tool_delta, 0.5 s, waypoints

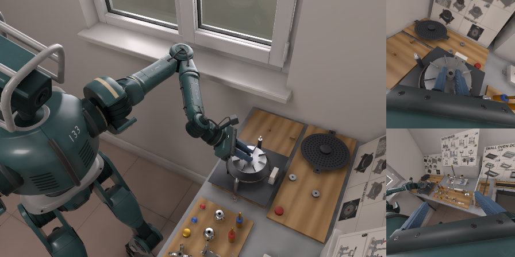R -433 536 223, 88 47 8, 4 10 -99, 110. L 134 868 666, 78 61 -12, -16 0 -99, 20. Base. Camera 994, -4 74 68, 100 6 0

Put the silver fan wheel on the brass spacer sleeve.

R500500500 L492499505500499501480 B500500500
